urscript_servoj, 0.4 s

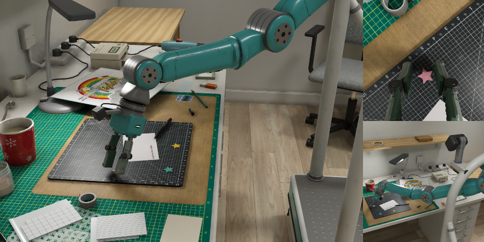R joints -38 54 35 8 -64 163, 974 566 774, 26 36 -90, 81 -59 0, 33. Camera 712 1449 1344, 10 -89 -45, -99 -11 0
servoj([-0.6671, 0.9409, 0.6177, 0.1334, -1.1168, 2.8382])
rq_move(168)

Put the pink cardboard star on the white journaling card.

servoj([-0.6648, 0.9315, 0.6321, 0.1327, -1.1222, 2.8399])
